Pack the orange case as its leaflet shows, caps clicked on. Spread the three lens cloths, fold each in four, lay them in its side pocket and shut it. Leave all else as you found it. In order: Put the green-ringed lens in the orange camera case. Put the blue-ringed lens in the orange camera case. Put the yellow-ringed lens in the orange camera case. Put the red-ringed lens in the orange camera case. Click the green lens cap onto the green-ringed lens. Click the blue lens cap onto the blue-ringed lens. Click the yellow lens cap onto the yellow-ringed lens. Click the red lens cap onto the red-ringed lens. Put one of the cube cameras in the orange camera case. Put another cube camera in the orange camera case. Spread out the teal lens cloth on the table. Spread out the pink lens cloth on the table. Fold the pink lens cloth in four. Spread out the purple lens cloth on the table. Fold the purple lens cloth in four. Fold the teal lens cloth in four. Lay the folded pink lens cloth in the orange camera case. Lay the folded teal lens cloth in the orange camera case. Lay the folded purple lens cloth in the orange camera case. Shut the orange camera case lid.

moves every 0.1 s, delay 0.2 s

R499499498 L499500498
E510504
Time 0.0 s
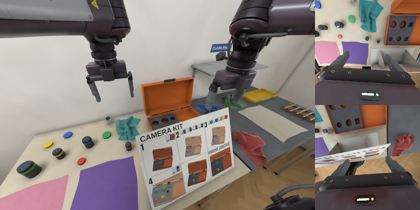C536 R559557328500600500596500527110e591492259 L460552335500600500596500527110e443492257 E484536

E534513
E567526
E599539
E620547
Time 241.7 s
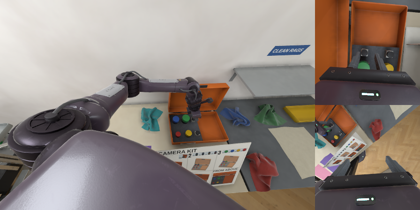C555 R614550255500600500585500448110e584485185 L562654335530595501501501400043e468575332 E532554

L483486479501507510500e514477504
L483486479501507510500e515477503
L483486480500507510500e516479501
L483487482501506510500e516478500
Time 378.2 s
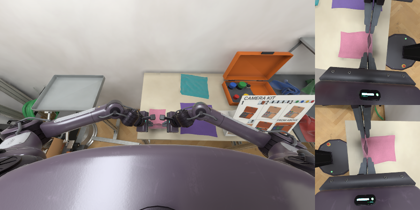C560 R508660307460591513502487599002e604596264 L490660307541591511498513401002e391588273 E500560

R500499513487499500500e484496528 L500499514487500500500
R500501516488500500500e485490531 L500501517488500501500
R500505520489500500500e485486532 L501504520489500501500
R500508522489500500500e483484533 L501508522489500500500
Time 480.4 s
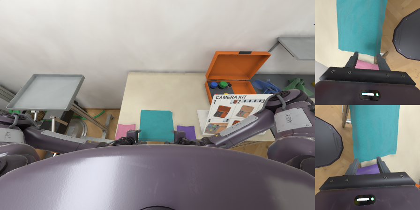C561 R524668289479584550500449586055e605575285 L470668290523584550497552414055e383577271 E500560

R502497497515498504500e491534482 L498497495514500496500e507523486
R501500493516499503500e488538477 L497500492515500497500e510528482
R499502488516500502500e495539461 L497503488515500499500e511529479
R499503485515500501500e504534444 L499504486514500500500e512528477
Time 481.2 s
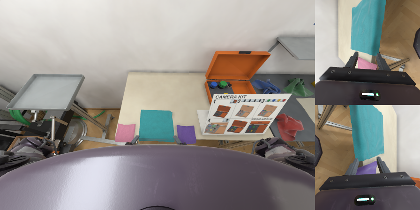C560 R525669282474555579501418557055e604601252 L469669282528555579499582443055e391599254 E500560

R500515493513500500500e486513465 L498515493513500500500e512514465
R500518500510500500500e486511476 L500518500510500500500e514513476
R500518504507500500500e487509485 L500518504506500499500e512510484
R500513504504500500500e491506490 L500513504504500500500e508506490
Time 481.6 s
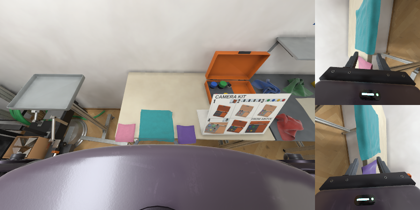C560 R526676279474538589501408540055e599607236 L468676280528538588499592460055e396605239 E500560

R500507502502500500500e495503494 L500507502502500500500e505504494
R500503501
hold
L500500500
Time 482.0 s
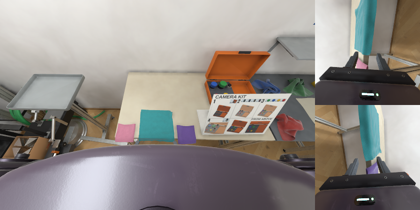C560 R525680280474535590501407536055e596609233 L468680281528535590500593464055e398607236 E500560

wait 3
R501500500 L501500500
hold
R501500500
hold
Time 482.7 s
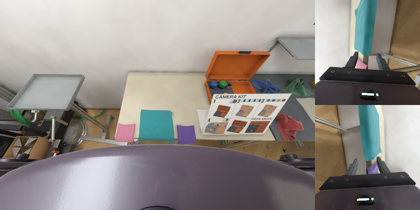C560 R526680280474535590501407536055e596609233 L469680281528535589500593464055e399607236 E500560

hold
R498500505500500500503e500500497 L503501506500500500504e501501497
R495501511500500500505e500499495 L506503512501500500507e502501495
R495501512e500500497 L507503513e503501494
R495500512e500500499 L505502513500500501509e501501494
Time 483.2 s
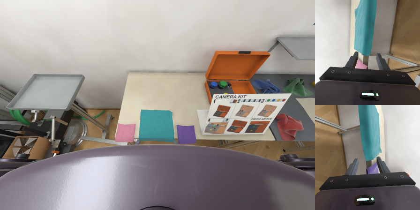C560 R525680282475535590501407536055e596609232 L469680283528535590500593464055e399607235 E500560

R496500512 L504502513e501500497
R497500511e499500500 L504501512e501500499
R498500509 L503499511
R499500506 L501499509500500499497
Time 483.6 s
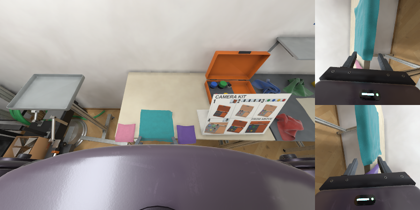C560 R523681288474535590501407536060e596609232 L472682289527535590499593464064e400608233 E500560

R499499505 L500498507
R499499504500500500494 L500498505
R500498501 L500498501
R500498499500500500489 L500498498500500501491
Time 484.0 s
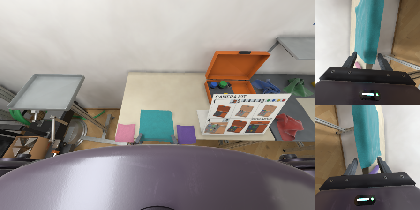C560 R523680291474535590501407536060e596609233 L472681293528534590500593464064e399608235 E500560

R500498498 L500498496
R500498497500500500487 L500498495500500500494
R500498497 L500498495
R500496496501500500492 L500498494500500500492
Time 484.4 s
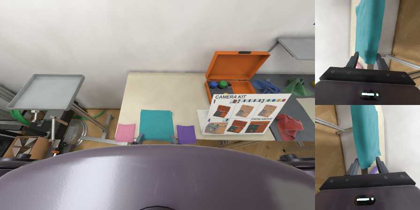C560 R523680290474535590500407537046e596609232 L472680292527535590499593464047e399607234 E500560

R500496495 L500497494
R501493494501500500490e502498494 L500494493501500499490
R501492493e502498493 L500493492
R501490493502501500487 L500490492502500500488
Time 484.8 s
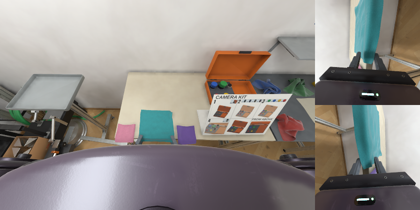C561 R522681289474537589500407538036e596609230 L472681290528536589499593462037e399607232 E500560

R501489492 L501490492
R501486492504501501490 L500486491503499499490
R501487491504501501490 L500486490504499499490
R500487490504501501480 L500487490504499499490
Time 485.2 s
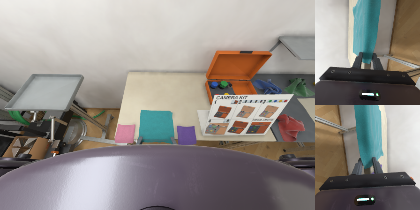C561 R523682287474538589499408540029e596608227 L472682287528538588498592461028e399607230 E500560

hold
R500488489504500500490 L501488489
R500489489503500500490 L500495491502500500490
R502499494501500499484 L500503498500500500482
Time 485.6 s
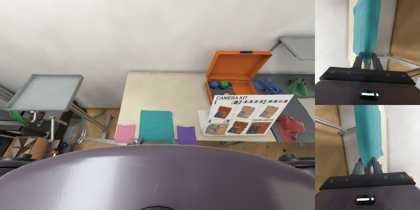C561 R522681286474537589500408538025e596608227 L472679286528535589500593464018e399606229 E500560

hold
R500502505 L500501505500500500500
hold
hold
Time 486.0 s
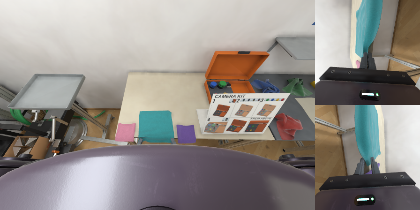C560 R523680287474535590500407537017e596609230 L472680288528535589500593464002e399607232 E500560

R500503498 L500500500500500500500
hold
hold
hold
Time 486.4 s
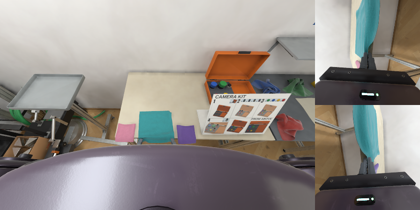C560 R523679288474534591501406535002e596609230 L472680287528535589500593464002e399607232 E500560

L500499500
hold
R500502499 L500498500499500500500
R500500499496500499500 L500496500498500500500
R500498498494500499500 L500493499496500500500
R500495498492500500500 L500491498494500500500
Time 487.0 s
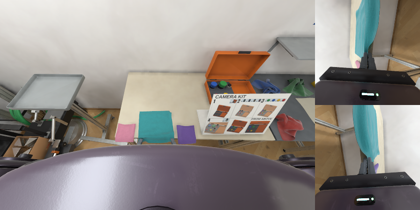C560 R523679287474536590501407537002e597608230 L472679287528536589500593462002e398606232 E500560

R500491498491500500500 L500489498491500500500
R500489499489500500500 L501488497489500500500
R500490501488499500500 L501488497489500501500
R500491502488499500500 L500490497488500500500
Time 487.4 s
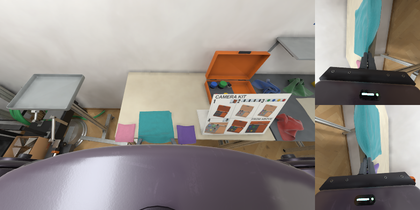C560 R523675287475548584500413550002e603604231 L472675286528548583500587450002e392602234 E500560

R500491502488500500500 L500491497488500500500
R500491502488500500500 L500490498488500500500
R500492503488500500500 L500491501488500500500
R500492504487500500500 L500492503488500500500
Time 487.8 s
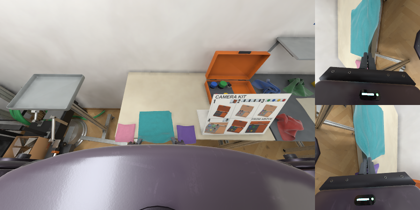C560 R523672288474563573500424565002e609599234 L472670285527562573499576435002e386596236 E500560

R499492505487500501500 L500493504488500500500
R499492506488500501500 L500492505488500500500
R500492506488500500500 L501492505488501500500
R499492505487500500500 L500492505488501500500
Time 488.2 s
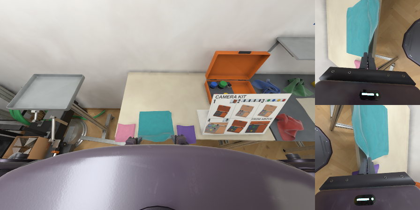C560 R522668290474575560501438578002e613593238 L472667287527575560499563422002e382590239 E500560

R499493505488500500500 L500492504488500500500
R500493504489500500500 L500493503489500500500
R499493503491499501500 L500494502491500499500
R500495501493499500500 L500495501493500500500
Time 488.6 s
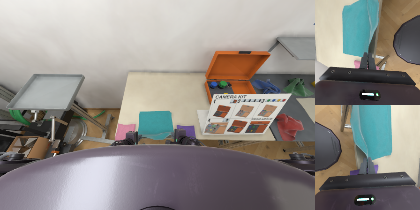C560 R522665293474585546501453588002e617588243 L472664289527584546499548412002e378583244 E500560

R501497500495500500500 L500497500495500500500
R500498499497500500500 L500498499497500500500
R500499499498500500500
R500500499 L500499499499500500500
